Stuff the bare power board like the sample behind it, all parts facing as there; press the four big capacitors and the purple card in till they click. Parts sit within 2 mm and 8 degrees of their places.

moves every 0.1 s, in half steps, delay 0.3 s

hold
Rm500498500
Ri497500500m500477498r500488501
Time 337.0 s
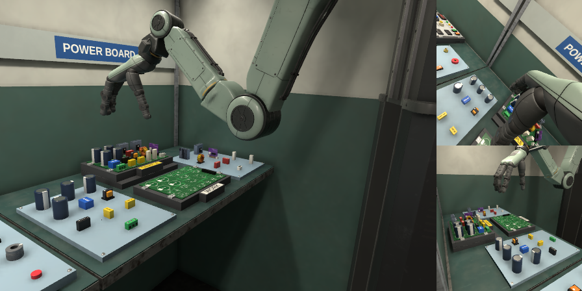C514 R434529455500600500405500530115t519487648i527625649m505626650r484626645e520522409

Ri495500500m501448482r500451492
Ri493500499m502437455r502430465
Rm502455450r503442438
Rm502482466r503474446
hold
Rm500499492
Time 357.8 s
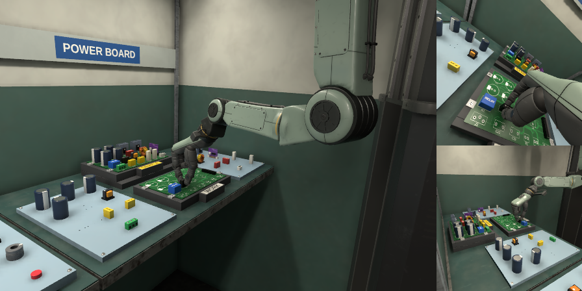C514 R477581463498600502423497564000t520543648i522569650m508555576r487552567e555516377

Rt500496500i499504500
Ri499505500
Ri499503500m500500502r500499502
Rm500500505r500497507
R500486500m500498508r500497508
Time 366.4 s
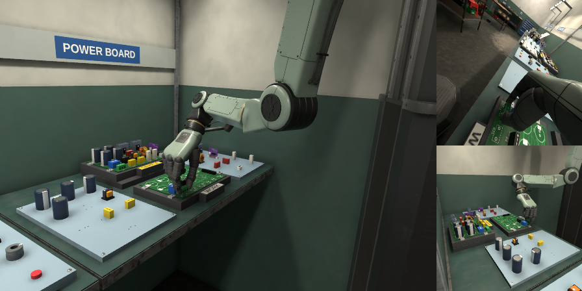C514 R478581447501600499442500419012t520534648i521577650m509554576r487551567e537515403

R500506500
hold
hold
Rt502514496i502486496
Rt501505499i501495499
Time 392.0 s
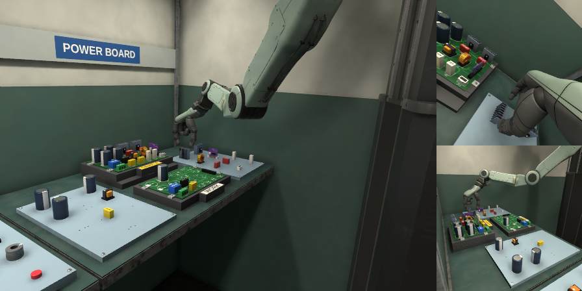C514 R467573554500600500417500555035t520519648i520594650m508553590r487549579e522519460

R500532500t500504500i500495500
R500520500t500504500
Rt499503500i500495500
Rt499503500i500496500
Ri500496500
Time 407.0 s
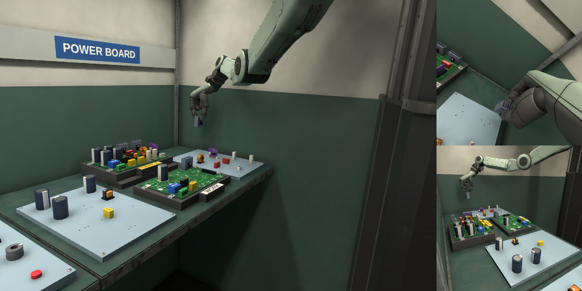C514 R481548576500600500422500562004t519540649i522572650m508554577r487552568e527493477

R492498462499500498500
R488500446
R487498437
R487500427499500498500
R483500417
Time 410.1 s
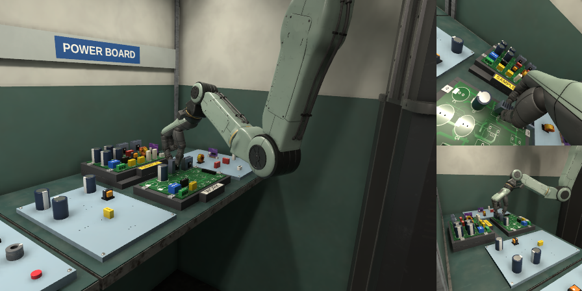C514 R465574491504600498420504561004t521540649i522572650m508554576r487552567e534544409

R500508500
R500508500
hold
hold
Rt501513496i502487496
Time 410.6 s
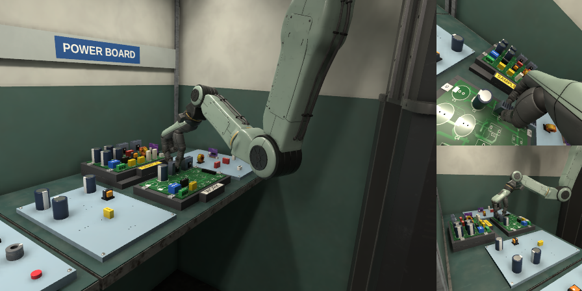C514 R465577491504600498420504561004t520540649i522572650m508554576r487552567e534544408

Rt500504499i500496499
Rt500499500i500501500
hold
Rt500499500
Rt500499500i500501500
Rt500497500i499503500
Rt500496500i499504500
Rt501496500
Rt500498500m500500502r500499502
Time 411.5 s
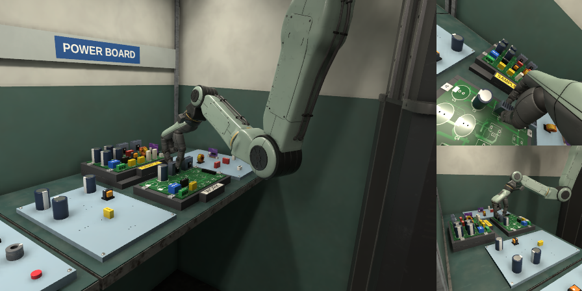C514 R465577491503600498420504561008t520537649i521575650m508554576r487552567e534544408

R500494500m500498505r500497507
R500472500t499501500m500499509r500497508
R495454496m500500506r500498508
R479456476m500500503r500500506
R457470454t500498500i500501500m500500503
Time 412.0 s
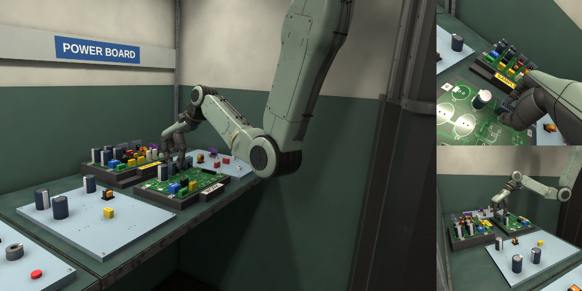C514 R465576491504600498420504561013t520533649i520579650m508553579r487549572e534544408

R442484438501500502500t500496500i500504500r500500502
R433494429m500500503
R431502426m500500503
R431506426499498503500i499500500
R431510426m500500502
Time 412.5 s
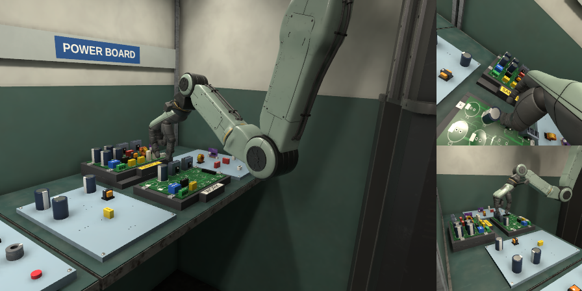C514 R454567480503600499421503561016t519531649i521581650m508553586r487548579e531544407

R432514427
R432518427
R434522431499500503500
R443524440
R456526452499498503500
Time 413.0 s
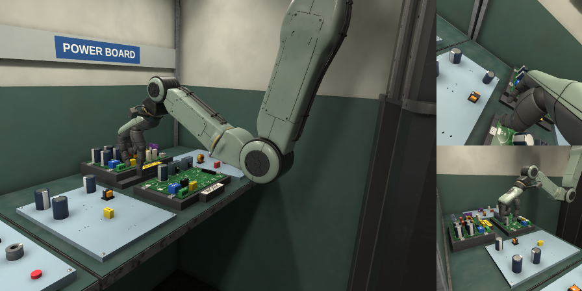C514 R435570459502600500420502560018t519530649i520582650m508552589r487548579e528544402

R472526468
R483522482
R494512494501500502500
hold
R502500499
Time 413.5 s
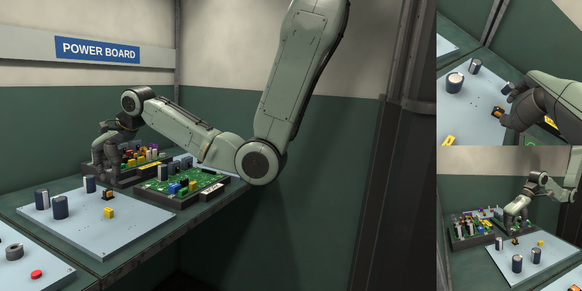C514 R423577446501600500420501559018t519530649i520582650m508552590r487548579e525544399

hold
R500504500
R500522500
R500536500500502500500t500502500i501496500
R500534500t500505500i501493500
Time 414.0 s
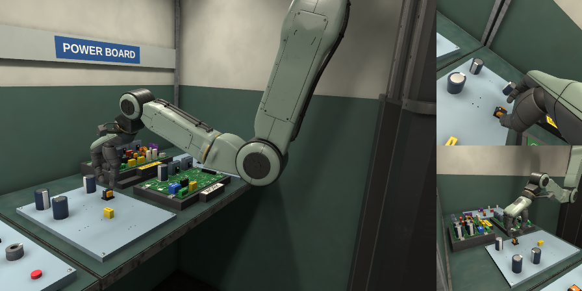C514 R422578445500600500420500560018t519530649i520582650m508552590r487548579e525544398

R499526498t500505500i501493500
Rt500505500i501493500
R500502500t500504500
Rt500504499i500494498m500500499
Rt501511497i502487496m500500497r500501497
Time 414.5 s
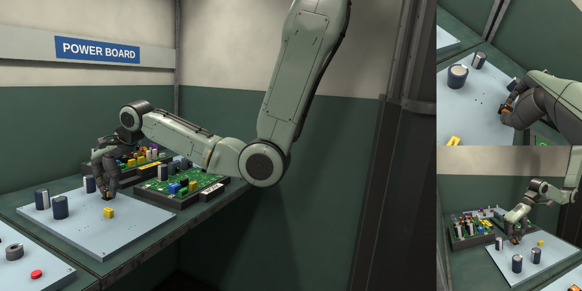C514 R422586445501600500420500560010t520535649i521576651m508552590r487548579e527544398

Rt502518494i503481493m500499496r500500496
Rt502519494i503481493m500500496
R500494500t501520494i503480493m500500496r500500497
R500474500t502519494m500500496r500500497
R504454502m500500496r500500497
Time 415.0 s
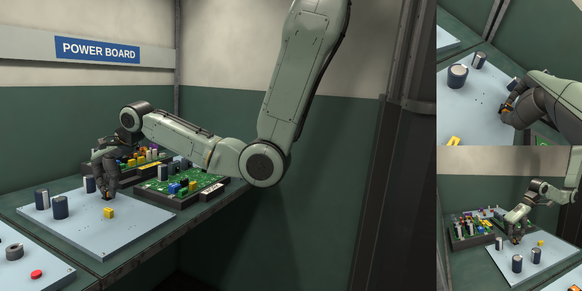C514 R422586445500600500420500560007t520536648i521573650m508552586r487549576e527544398

R521444510m500500496r500501497
R541442521m500500496r500501497
R561450534
R577458543m500501497r500501497
R586470546
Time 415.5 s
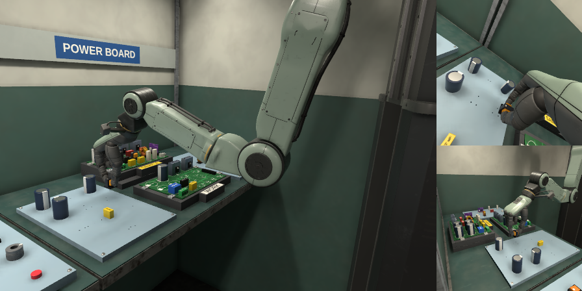C514 R425575447500600500420500560007t519536648i521573650m508553580r487549572e527544398

R587478548
R588484549m500501499r500501499
R588490549
R591500550
R590506548
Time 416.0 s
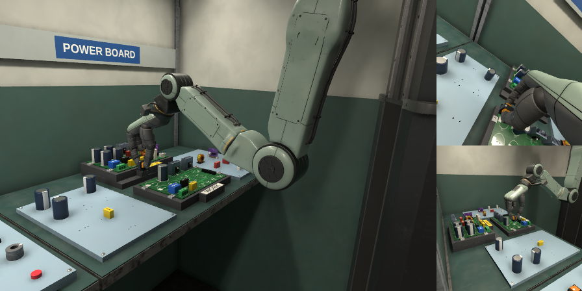C514 R447566459500600500420500560008t519536648i521573650m509554576r487550568e535546397

R587518548
R581528545501500497500
R565540536
R546546525
R525542512
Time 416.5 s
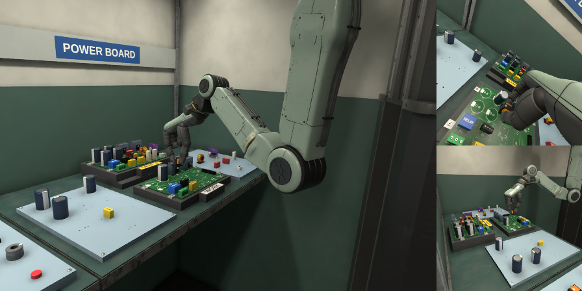C514 R472568472500600500420500560008t519536648i521573650m509554576r487551568e543546394

R509532503
R501518502
hold
hold
hold
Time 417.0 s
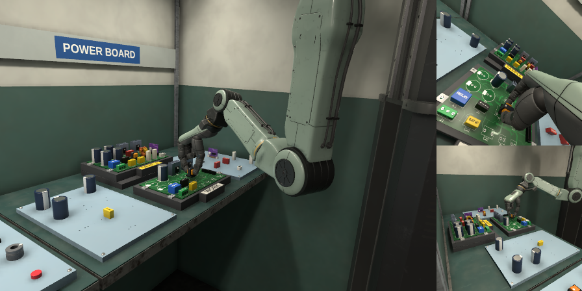C514 R481578477501600500420501560008t519536648i521573650m509554576r487551568e545547391

hold
R500502500499498498500
R500506500
R500508500
R500508500
R500508500
R500508500
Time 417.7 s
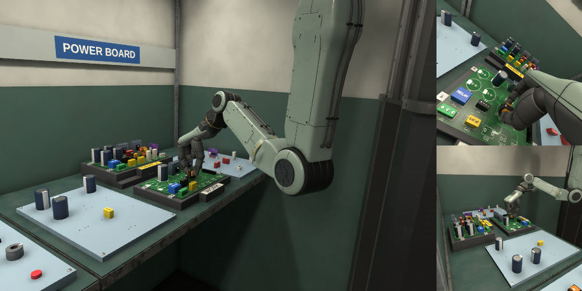C514 R480579477502600500419501559008t519536648i521573650m509554576r487551568e545547391

R500508500
R500506500
hold
hold
Rt501514497i502486496
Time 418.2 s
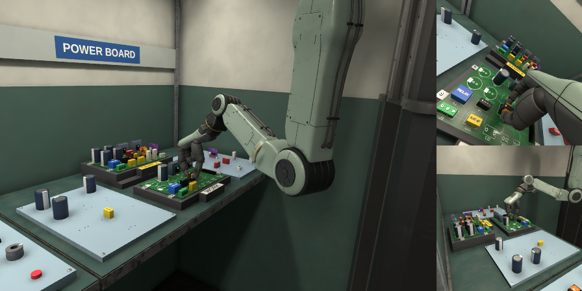C514 R480581477502600499420502559008t520536648i521573650m509554576r487551568e546547390

Rt500504499i500496499
Rt500499500i500501500
hold
Ri500501500
Rt500499500
Rt500497500i499503500
Rt500496500i499504500
Rm500500501r500500501
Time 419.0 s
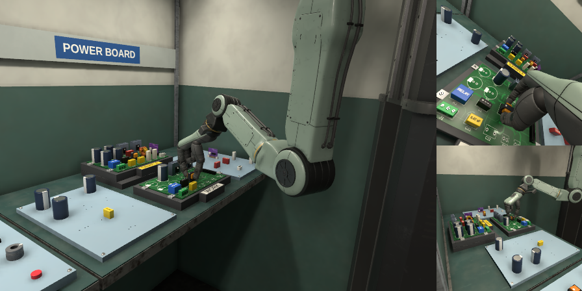C514 R480582477501600500420501559012t519534649i521575650m509554576r487551568e546547390

Rt501500500i500503500m500501504r500498506
R500494500t500502500m500498508r500499506
R500472500m499498509r500499507
R505454504t500501500m499499507r500499506
R524456525m500501504r500499505
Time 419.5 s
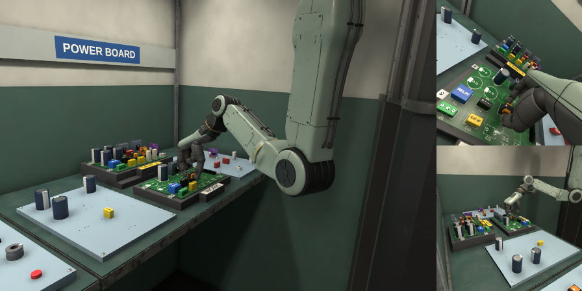C514 R480582477502600500420502559017t520531649i520580651m509555578r487550571e546547390

R542466549498502501500t500502500i500497499m500500504r500499503
R557478568t500503500i500494499m500500502
R567486578500502500500t500509498i501489498m500499499r500500498
R571492580t500502500i500498500m500500501r500500501
R571494578502502499500t500498501i500503501r500500501
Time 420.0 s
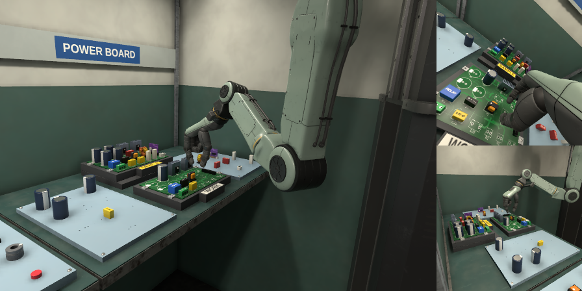C514 R487572484501600499420501560014t520533649i521579650m508553588r487548579e543546395

R569496579t500496501
R569498579500504500500
R569500579
R571500580502502499500
R569502579502502499500
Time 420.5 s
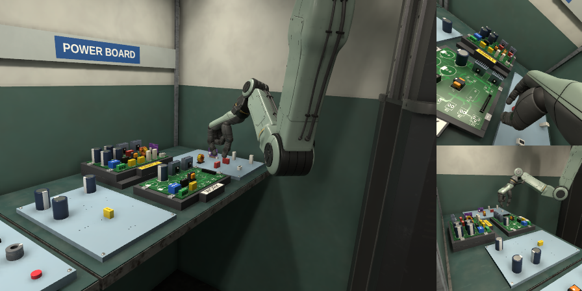C514 R506570507500600499421500561011t519535649i521577650m508553590r487548580e543544411

R569504579
R569506579502502499500
R567508575502504499500
R559512564
R547514553502502499500
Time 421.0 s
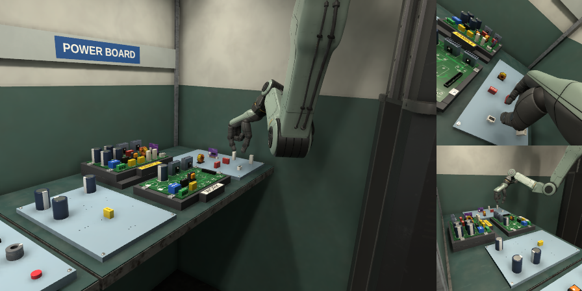C514 R526571529500600499422500563011t519534649i521577650m508553590r487548580e548538430

R532516537502502499500
R518516524
R508510509502502499500
hold
R499500498
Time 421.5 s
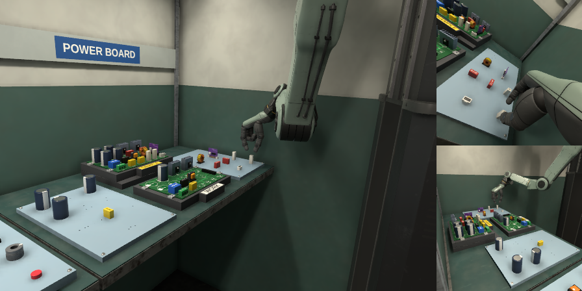C514 R539575544500600499423500564011t519534649i521577650m508553590r487548580e554530444

hold
R500504500500498500500
R500522500500494500500
R500538500500492500500t500503500i500497500
R500536500502494499500t500506500i500494500
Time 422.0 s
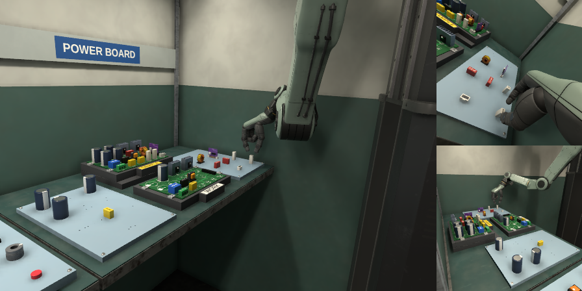C514 R540575545500600500424500565011t519534649i521577650m508553590r487548580e554530445

R500524500
R499512498t500505500i501494500
Rt500504500i501494500
Rt500503499i500495499
Rt501510497i502489496m500500497r500500497
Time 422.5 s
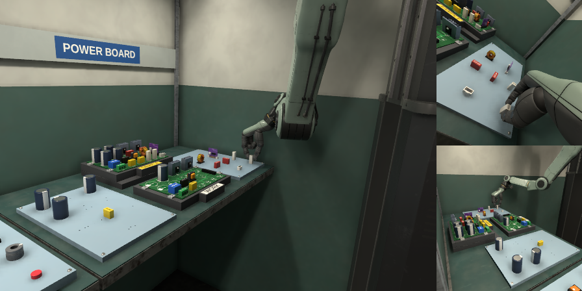C514 R540583545500600500421500561004t520539649i521572651m508553590r487548580e554530445

Rt502518494i503483493m500499496r500500496
Rt502519493i503483493
R500494500t502520493i503482493m500500496r500500497
R500474500i503481493m500500496r500500497
R498456497500504500500m500500496r500500497
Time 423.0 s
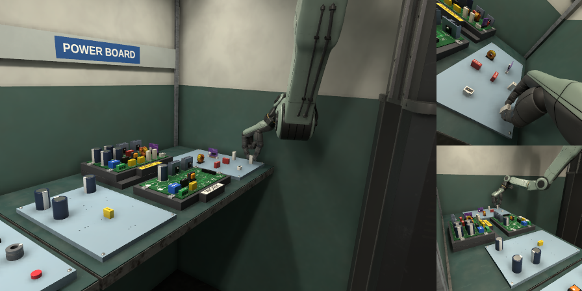C514 R540583545500600500421500561001t520541649i522569650m508552587r487548576e554530445

R488458482500518500500m500500496r500501497
R476470461500530500500m500500496r500501497
R465480444498536501500
R458484437500538500500m500501497r500501497
R457490435500538500500
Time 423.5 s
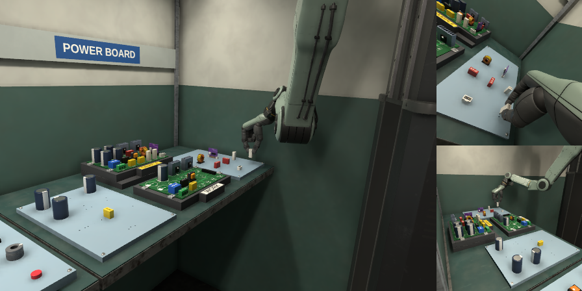C514 R538575542500600500427500568000t519542648i521570650m508552580r487549572e553531443

R457494435500536500500
R458496434500536500500m500501498r500502499
R457496432500536500500
R457496435498536501500
R457498435498538501500
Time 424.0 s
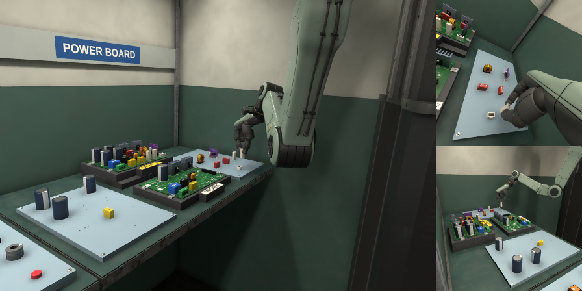C514 R527572524500600501456500590001t519542648i521570650m508553577r487550568e546542420

R457500435500538500500
R457500435500536500500
R457500435500536500500
R458502434498536501500
R457504435498536501500
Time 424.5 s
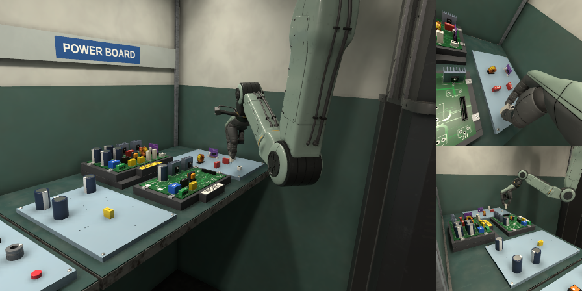C514 R515571506500600501490499600001t519542648i521570650m508554575r487552568e543546400

R458506437500538500500
R458508437500538500500
R458508437498536501500
R463512445497536499500t503519494
R471514457497538499500
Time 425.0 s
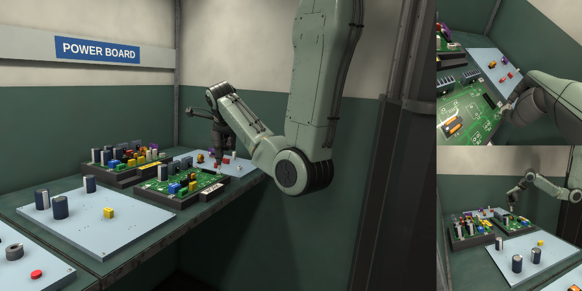C514 R504572488501600502526498596001t519542648i521570650m508554575r487552568e545547391

R478516471496538501500
R486516483496532501500
R493510493497518499500
hold
hold
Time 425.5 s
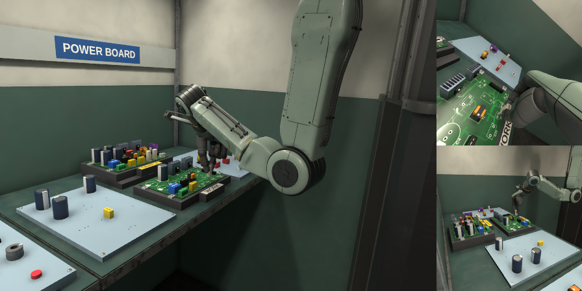C514 R496575476501600502558498581001t519542648i521570650m508554575r487552568e542546393

R501500502498500501500
R500502500500498500500
R499504498502494499500
R501506497502494499500
R501508497
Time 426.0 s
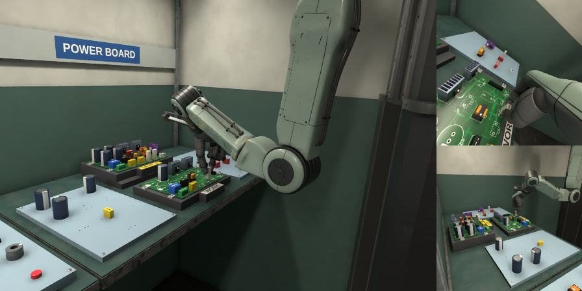C514 R495576475501600501562499578001t519542648i521570650m508554575r487552568e540546394

R500508500
R498508501
R500508500
R500508500
R500506500
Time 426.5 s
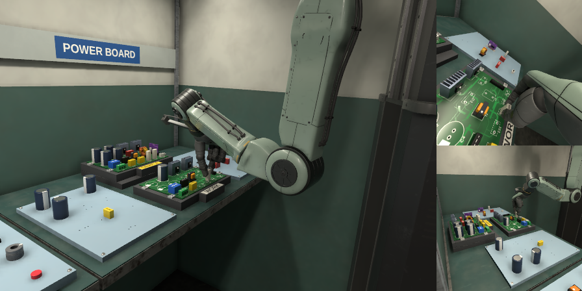C514 R495578475502600502560497580001t519542648i521570650m508554575r487552568e542546393

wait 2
Rt503513496i502486495
Rt501504499i501496499
Rt500499500i500501500
hold
Rt500499500i500501500
hold
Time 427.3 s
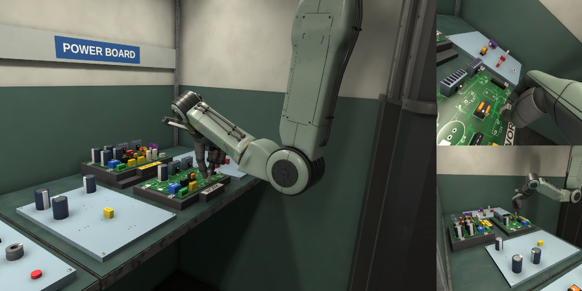C514 R495579475502600502560497580002t520541648i521570650m508554575r487552568e542546393

Rt500497500i499503500
Rt500496500i499504500
Rm500500501r500500501
Rt500499500m500500502r500498505
R500494500m500498508r500499506
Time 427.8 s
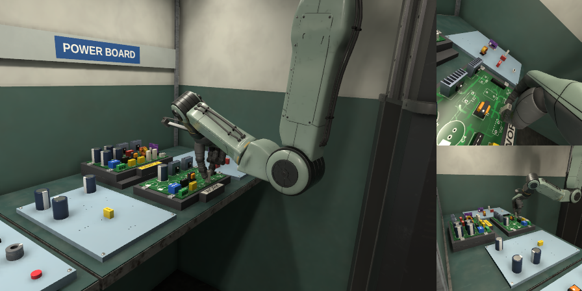C514 R495579475502600502560497580006t519538648i521573650m508554575r487552568e542546393

R500472500m500499505r500499506
R501452504m500499508r500499506
R504448521m500500506r500498505
R509454542t500499500i500501499m500500506r500498504
R510470565498498501500t500495500i499505499
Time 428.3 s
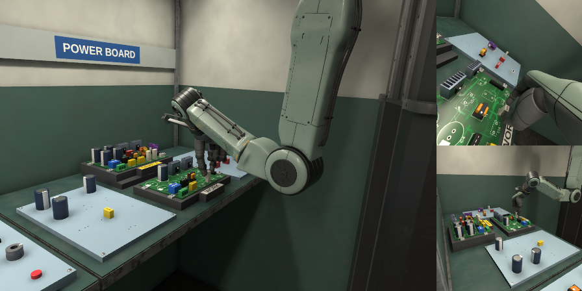C514 R495575475502600502560497580009t519536648i521576651m508553582r487550575e542546393

R512486583t500492500i499508500m499500502
R514498589t500492500i499508500
R515506591m500500501
R514514589
R513520588501498502500
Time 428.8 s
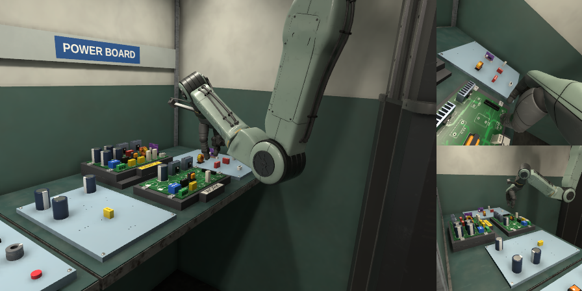C514 R498566491501600501559499581018t519530649i520582650m508552589r487548580e534545402

R515524587
R514528582
R511530570
R508530555500498500500
R505530535
